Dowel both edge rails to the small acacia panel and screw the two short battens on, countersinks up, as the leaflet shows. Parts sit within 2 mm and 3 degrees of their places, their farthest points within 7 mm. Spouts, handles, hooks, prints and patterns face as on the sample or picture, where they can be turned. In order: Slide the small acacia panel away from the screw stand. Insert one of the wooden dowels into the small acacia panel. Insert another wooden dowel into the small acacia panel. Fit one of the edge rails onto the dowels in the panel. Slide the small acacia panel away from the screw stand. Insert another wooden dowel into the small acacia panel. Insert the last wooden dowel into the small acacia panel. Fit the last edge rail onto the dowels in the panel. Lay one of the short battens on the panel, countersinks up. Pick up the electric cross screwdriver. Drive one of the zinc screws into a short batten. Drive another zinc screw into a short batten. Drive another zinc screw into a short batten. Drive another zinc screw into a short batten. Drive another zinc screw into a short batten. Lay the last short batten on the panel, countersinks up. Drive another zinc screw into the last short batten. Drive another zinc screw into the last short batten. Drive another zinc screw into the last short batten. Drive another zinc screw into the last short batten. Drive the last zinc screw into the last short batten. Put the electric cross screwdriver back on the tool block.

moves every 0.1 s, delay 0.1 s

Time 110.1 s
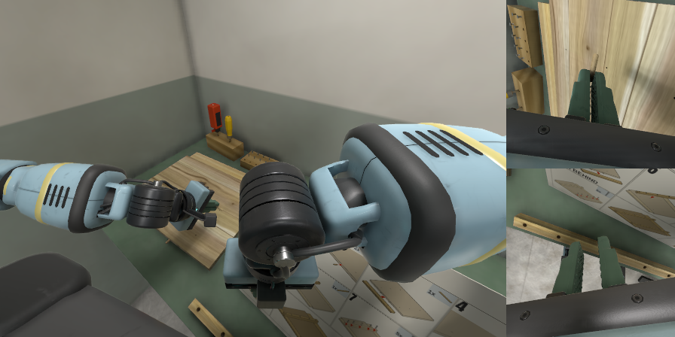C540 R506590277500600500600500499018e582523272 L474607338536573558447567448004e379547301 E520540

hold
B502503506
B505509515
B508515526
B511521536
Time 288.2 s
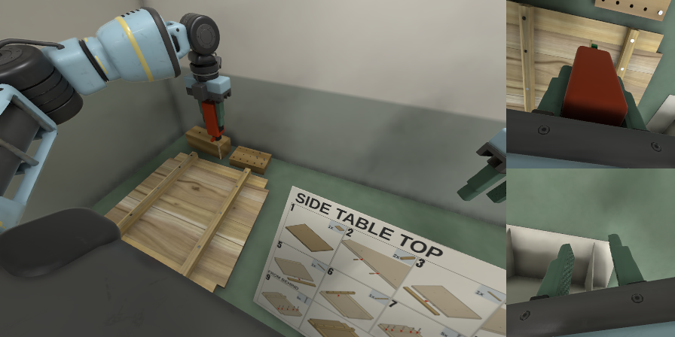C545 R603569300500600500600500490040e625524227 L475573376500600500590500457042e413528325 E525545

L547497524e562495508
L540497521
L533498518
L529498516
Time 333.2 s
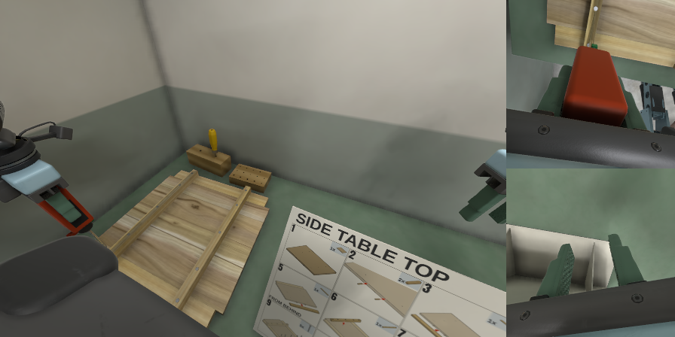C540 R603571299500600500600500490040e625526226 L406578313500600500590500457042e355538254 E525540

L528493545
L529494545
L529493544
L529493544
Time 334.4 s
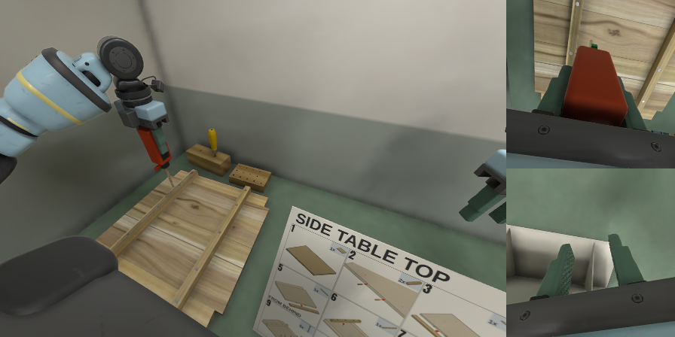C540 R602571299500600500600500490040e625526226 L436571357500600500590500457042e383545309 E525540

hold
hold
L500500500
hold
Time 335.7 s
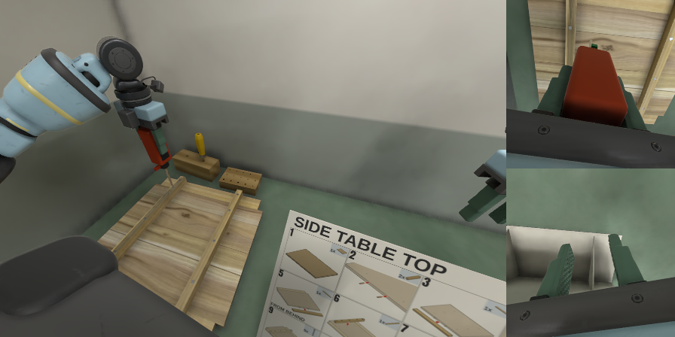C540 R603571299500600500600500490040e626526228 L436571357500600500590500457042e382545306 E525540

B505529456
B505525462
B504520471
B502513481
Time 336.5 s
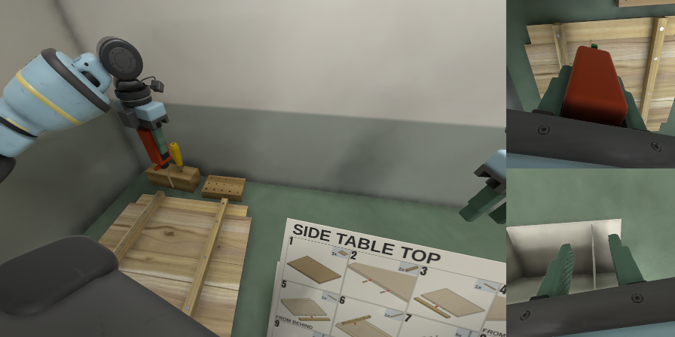C540 R602571299500600500600500490040e625526226 L436571357500600500590500457042e382545309 E525540

hold
hold
hold
hold
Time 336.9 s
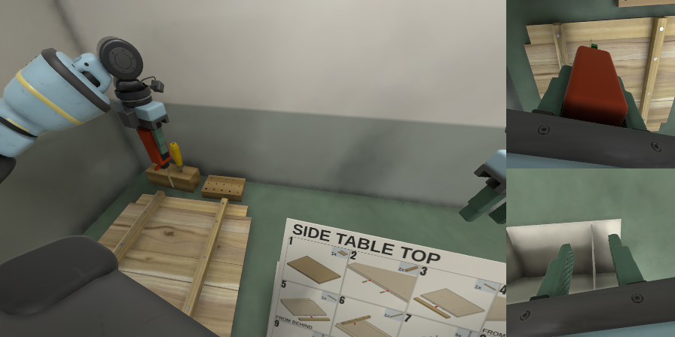C540 R603571299500600500600500490040e625526226 L436571357500600500590500457042e382545309 E525540

L486500507500498500500
L471501516500497500500
L465500523500496500500
L467497528500495500500
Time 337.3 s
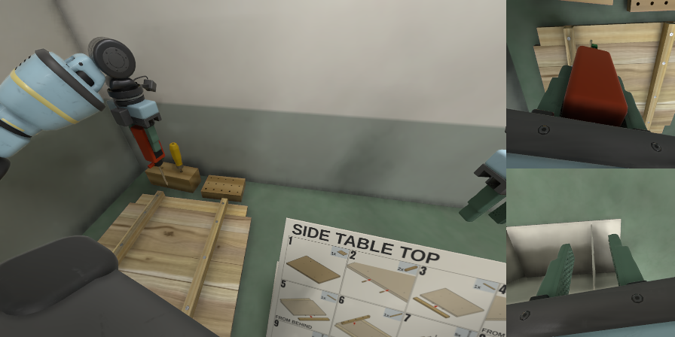C540 R603571299500600500600500490040e625526226 L428572362500600500592500460042e381545307 E525540

L474494535500495500500
L480493540501495500500
L480497541501495501500
L478502538501495501500
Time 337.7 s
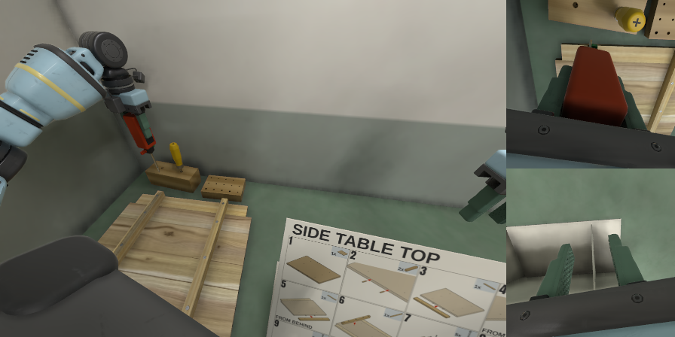C540 R603571299500600500600500490040e625526226 L417570378501600500594499467042e386544311 E525540

L478507532500496501500
L481508525501497501500
L489505514501498500500
L497501505
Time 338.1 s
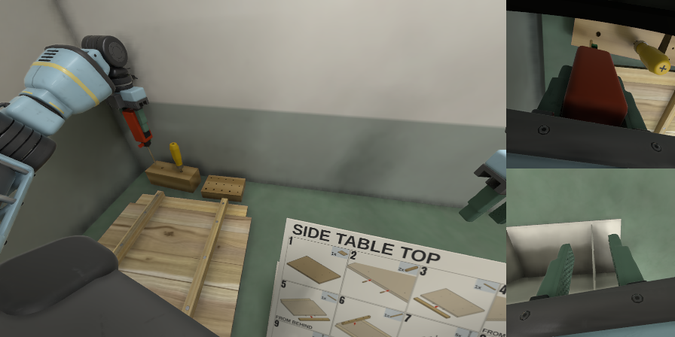C540 R603571299500600500600500490040e625526226 L408573390500600500596500473042e395543318 E525540

hold
hold
hold
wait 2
L501498500
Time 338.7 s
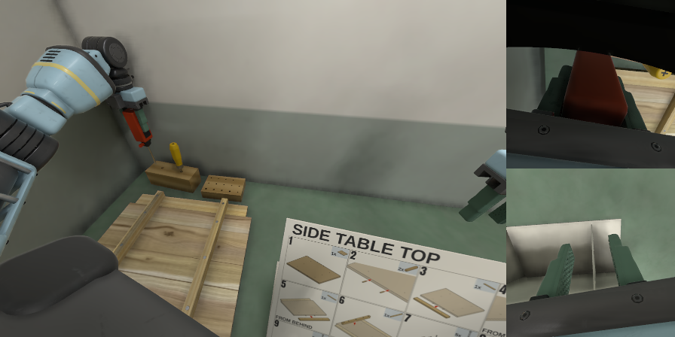C540 R603571299500600500600500490040e625526226 L408573391500600500596500473042e396543318 E525540

hold
hold
hold
L508506499
L515513499e499505500
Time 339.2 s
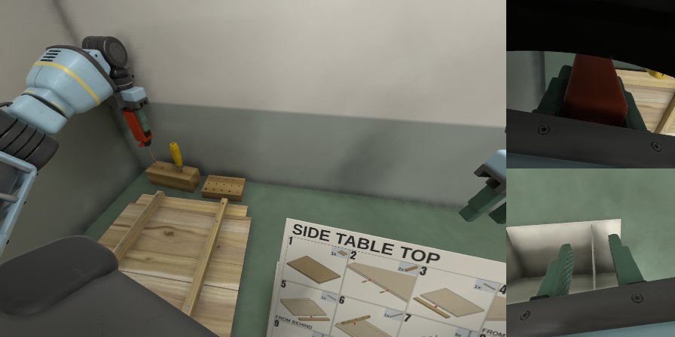C540 R603571299500600500600500490040e625526226 L408573391500600500596500473042e396543318 E525540

L512513500500500501500e499503499
L505509500
L501508500
L500508499
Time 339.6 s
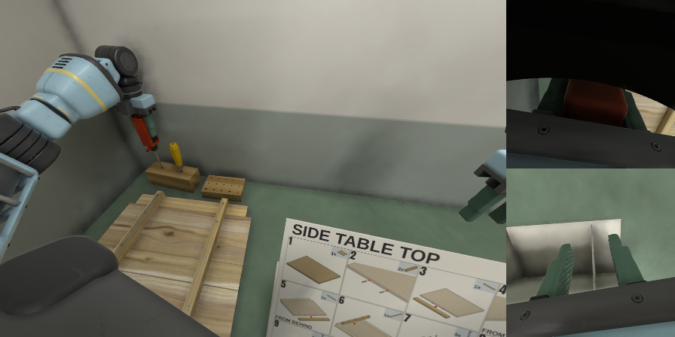C540 R603571299500600500600500490040e625526226 L412579391499600500596501473042e396544318 E525540

hold
L500500500
hold
hold
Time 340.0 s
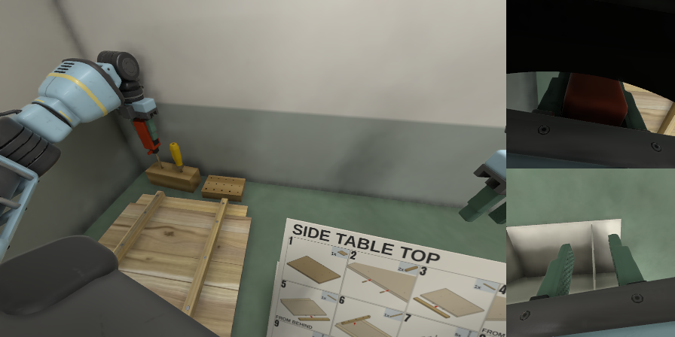C540 R603571299500600500600500490040e625526226 L412581391500600500596500473042e395546318 E525540

L500510500
L500521500
L500525500
L499522500
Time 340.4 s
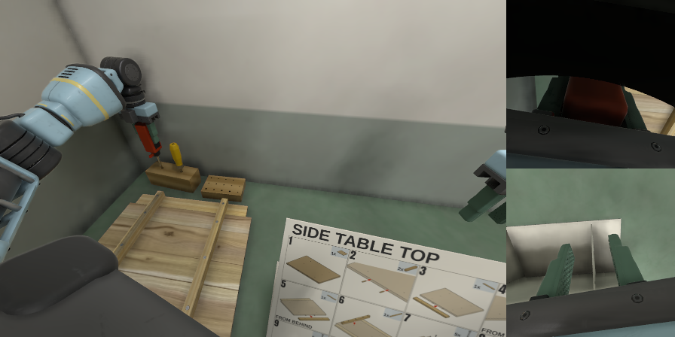C540 R603571299500600500600500490040e625526226 L412586391500600500596500473042e394548317 E525540

L500514499
L500507499
L500503500
L500503500
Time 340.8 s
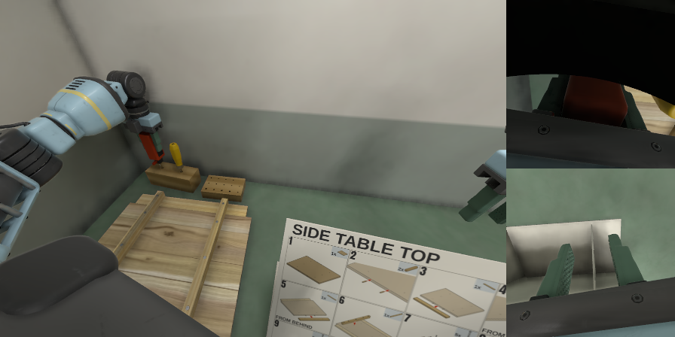C540 R603571299500600500600500490040e625526226 L412593391500600500596500473042e393550317 E525540

L500502500
hold
hold
L500501500500500500523
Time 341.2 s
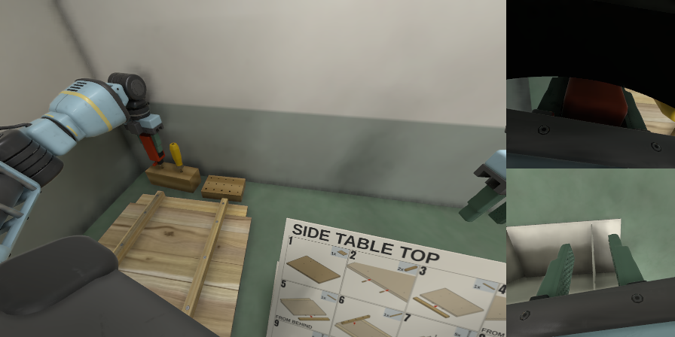C540 R603571299500600500600500490040e625526226 L412594391500600500596500473042e394551317 E525540

hold
hold
hold
hold
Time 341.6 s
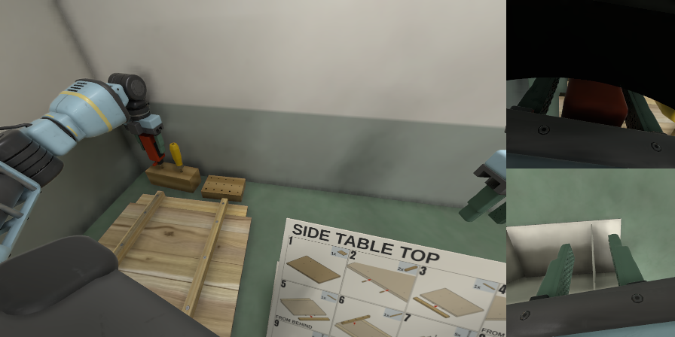C540 R603571299500600500600500490040e625526226 L412594391500600500596500473065e394551317 E525540

hold
R500500500500500500540 L496496485
R500500500500500500540 L492493470500500500540
R499499499500500500540 L490490463500500500540
R500499499500500500540 L495489463500500500540
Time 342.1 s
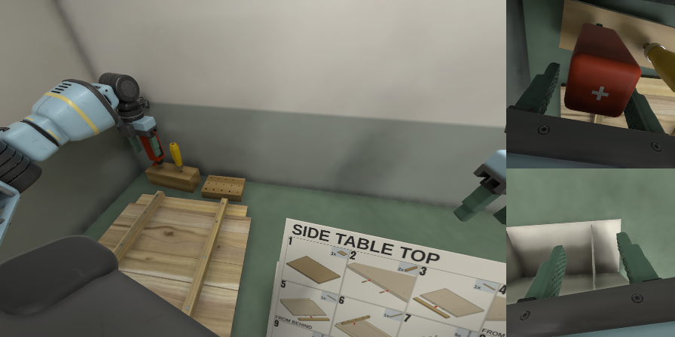C540 R603571299500600500600500490065e625526226 L410593383499600500596501473075e387551312 E525540

R501500500500500500538 L509484467500500500528
L523479472
L532477475
L535476477e503493504
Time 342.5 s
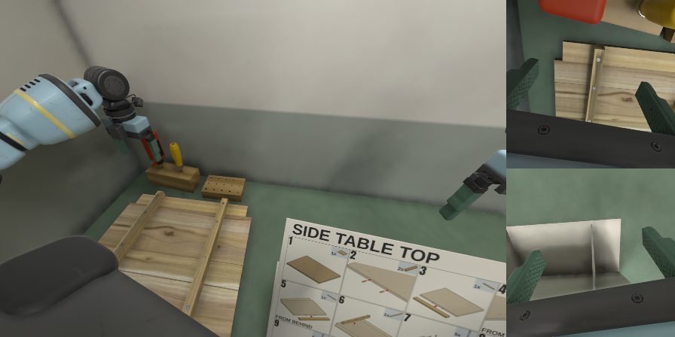C540 R603571299500600500600500490110e625526226 L415585369499600501596501473110e377549304 E525540

L536476478
L535476478
L532479480
L525483484
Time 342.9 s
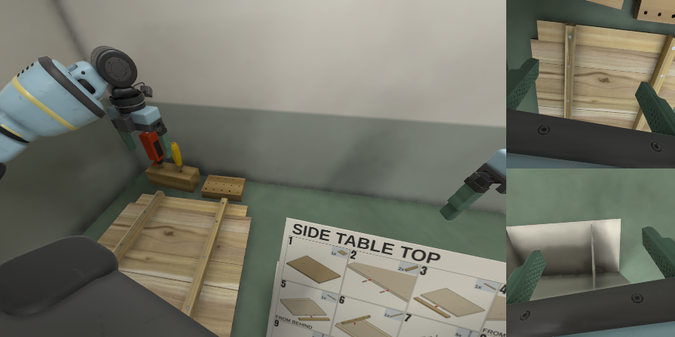C540 R603570299500600500600500490110e625526226 L431574359499600501596501473110e379546306 E525540

L514490491
L504497498
hold
hold
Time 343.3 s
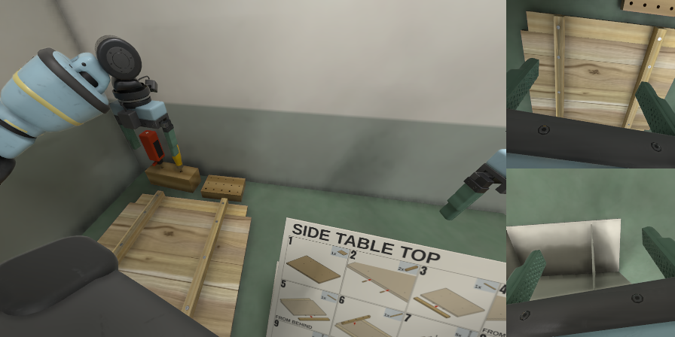C540 R603571299500600500600500490110e625526226 L436571356500600501596501473110e382546308 E525540

hold
R500500500
hold
hold
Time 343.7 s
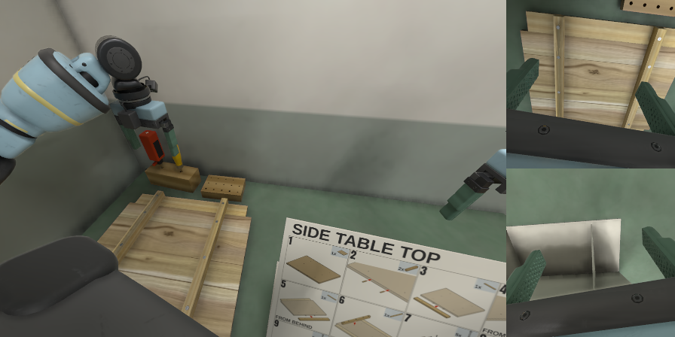C540 R603571299500600500600500490110e625526226 L436571356500600501596500473110e382546308 E525540

hold
hold
hold
hold
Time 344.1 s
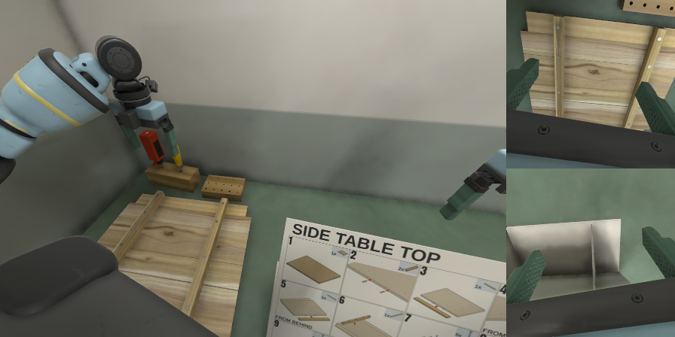C540 R603571299500600500600500490110e625526226 L436571356500600500596500473110e382546308 E525540

done
